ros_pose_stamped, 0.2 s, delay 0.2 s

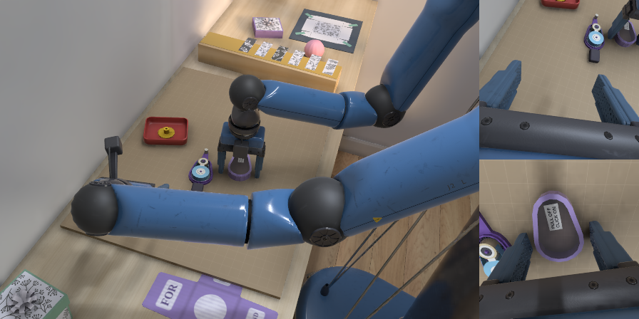R 473 -127 843, 0 0 -100, -100 4 0, 76. L 665 69 959, -3 -77 -64, -100 4 0, 94. Base. Camera 478 656 1629, 0 -72 -69, -99 -7 7
right_pose: {position: {x: 0.4735, y: -0.1270, z: 0.8432}, orientation: {x: 0.691, y: -0.723, z: 0.000, w: 0.002}}
right_gripper: {position: 0.0762}
left_pose: {position: {x: 0.6647, y: 0.0694, z: 0.9591}, orientation: {x: 0.629, y: -0.652, z: 0.294, w: 0.305}}
left_gripper: {position: 0.0940}
base: {forward: 0.0000, left: 0.0000, turn_left: 0.000}

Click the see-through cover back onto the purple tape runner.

right_pose: {position: {x: 0.4738, y: -0.1270, z: 0.8432}, orientation: {x: 0.690, y: -0.724, z: 0.000, w: 0.002}}
right_gripper: {position: 0.0462}
left_pose: {position: {x: 0.6649, y: 0.0695, z: 0.9591}, orientation: {x: 0.629, y: -0.652, z: 0.294, w: 0.305}}
base: {forward: 0.0001, left: -0.0002, turn_left: 0.000}
